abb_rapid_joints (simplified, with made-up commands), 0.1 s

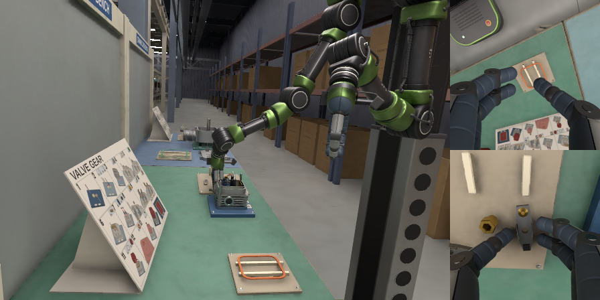R joints -7 21 45 -43 -71 -74, 553 -233 25, 0 0 -100, -14 99 0, 27, tips 0 -23 146, 12 22 147, -12 21 146. L joints 22 -13 136 -23 -90 -149, 359 381 320, 0 0 -100, 50 87 0, 20, tips 0 19 145, 12 -18 146, -12 -18 147. Torso joints 838. Base. Camera 697 1004 437, -14 -97 -19, -99 13 6
T_ROB_R: MoveAbsJ [-7.2,20.9,44.9,-42.8,-71.3,-74.4], v10, fine, tool0;
T_ROB_R: g_MoveTo 27.2;
T_ROB_R: Set_thumb [0.0,-22.8,145.5];
T_ROB_R: Set_index [11.5,21.7,146.5];
T_ROB_R: Set_middle [-11.5,21.3,146.5];
T_ROB_L: MoveAbsJ [22.1,-12.9,136.3,-23.4,-89.7,-149.1], v10, fine, tool0;
T_ROB_L: g_MoveTo 20.1;
T_ROB_L: Set_thumb [0.0,19.1,145.4];
T_ROB_L: Set_index [11.5,-17.9,146.3];
T_ROB_L: Set_middle [-11.5,-18.2,146.7];
Set_torso [838.2];
Set_base [0.0,0.0,0.0];

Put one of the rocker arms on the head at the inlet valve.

T_ROB_R: g_MoveTo 18.1;
T_ROB_R: Set_thumb [0.0,-17.8,145.5];
T_ROB_R: Set_index [11.5,16.7,146.5];
T_ROB_R: Set_middle [-11.5,16.3,146.4];
T_ROB_L: g_MoveTo 19.9;
T_ROB_L: Set_thumb [0.0,18.8,145.6];
T_ROB_L: Set_index [11.5,-17.5,146.4];
T_ROB_L: Set_middle [-11.5,-18.1,146.7];
Set_base [0.1,0.0,0.0];
